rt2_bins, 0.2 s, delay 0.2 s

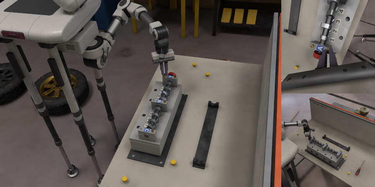R 614 54 1018, 10 -17 -98, -87 -50 0, 9. Base. Camera 1005 -1088 1997, -32 66 -68, 93 34 -11

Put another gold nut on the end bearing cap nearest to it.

0 128 128 128 128 128 102 255 128 128 128
